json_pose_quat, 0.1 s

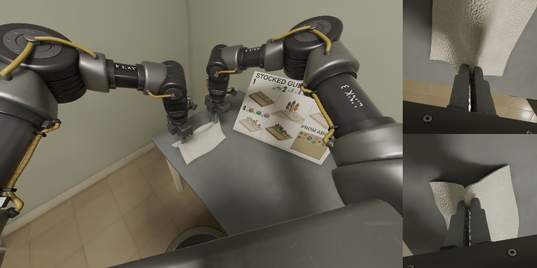R 604 -181 88, -1 0 -100, -88 -47 1, 4. L 512 -9 86, 0 0 -100, -89 -46 0, 4. Base. Head -11 49. Camera 127 -15 554, 65 -13 -75, -20 -98 0
{"right": {"position": [0.604, -0.181, 0.088], "rotation": [0.002, 0.857, -0.516, -0.003], "gripper": 0.004}, "left": {"position": [0.512, -0.009, 0.086], "rotation": [0.000, 0.856, -0.517, 0.003], "gripper": 0.004}, "base": [0.000, 0.000, 0.000], "head": [-0.200, 0.850]}

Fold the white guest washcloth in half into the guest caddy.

{"right": {"position": [0.604, -0.183, 0.109], "rotation": [0.004, 0.856, -0.517, -0.002], "gripper": 0.000}, "left": {"position": [0.511, -0.008, 0.108], "rotation": [-0.001, 0.856, -0.517, 0.000], "gripper": 0.000}}
